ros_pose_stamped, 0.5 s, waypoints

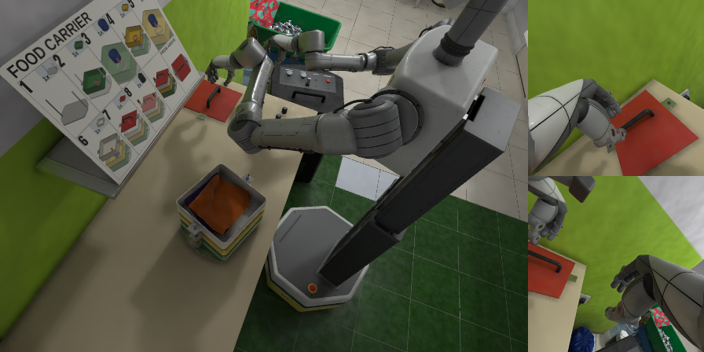R 644 -219 992, 30 0 -95, 95 0 30, 39, tips 14 23 134, 25 78 136, 7 78 135, -11 78 132. L 725 2 956, 7 2 -100, -97 -22 -8, 30, tips 15 -28 134, 25 -73 135, 7 -74 135, -11 -74 132. Base. Camera 59 767 1817, 24 -50 -83, -78 -60 14
right_pose: {position: {x: 0.6443, y: -0.2188, z: 0.9919}, orientation: {x: 0.699, y: 0.699, z: 0.108, w: 0.109}}
right_gripper: {position: 0.0388}
right_thumb: {thumb_x: 0.0141, thumb_y: 0.0234, thumb_z: 0.1341}
right_index: {index_x: 0.0247, index_y: 0.0783, index_z: 0.1355}
right_middle: {middle_x: 0.0067, middle_y: 0.0784, middle_z: 0.1354}
right_ring: {ring_x: -0.0114, ring_y: 0.0783, ring_z: 0.1316}
left_pose: {position: {x: 0.7246, y: 0.0017, z: 0.9559}, orientation: {x: -0.780, y: 0.625, z: -0.021, w: 0.033}}
left_gripper: {position: 0.0295}
left_thumb: {thumb_x: 0.0148, thumb_y: -0.0279, thumb_z: 0.1340}
left_index: {index_x: 0.0248, index_y: -0.0732, index_z: 0.1350}
left_middle: {middle_x: 0.0066, middle_y: -0.0739, middle_z: 0.1352}
left_ring: {ring_x: -0.0112, ring_y: -0.0739, ring_z: 0.1316}
base: {forward: 0.0000, left: 0.0000, turn_left: 0.000}

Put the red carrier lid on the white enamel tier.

right_pose: {position: {x: 0.6444, y: -0.2190, z: 0.9918}, orientation: {x: 0.699, y: 0.699, z: 0.108, w: 0.108}}
right_gripper: {position: 0.0392}
right_thumb: {thumb_x: 0.0145, thumb_y: 0.0228, thumb_z: 0.1341}
right_index: {index_x: 0.0246, index_y: 0.0784, index_z: 0.1355}
right_middle: {middle_x: 0.0066, middle_y: 0.0783, middle_z: 0.1356}
right_ring: {ring_x: -0.0114, ring_y: 0.0784, ring_z: 0.1315}
left_pose: {position: {x: 0.7609, y: 0.0036, z: 0.9007}, orientation: {x: -0.779, y: 0.625, z: -0.027, w: 0.034}}
left_gripper: {position: 0.0297}
left_thumb: {thumb_x: 0.0145, thumb_y: -0.0285, thumb_z: 0.1340}
left_index: {index_x: 0.0248, index_y: -0.0730, index_z: 0.1350}
left_middle: {middle_x: 0.0065, middle_y: -0.0731, middle_z: 0.1352}
left_ring: {ring_x: -0.0112, ring_y: -0.0735, ring_z: 0.1315}
base: {forward: -0.0001, left: 0.0000, turn_left: 0.000}
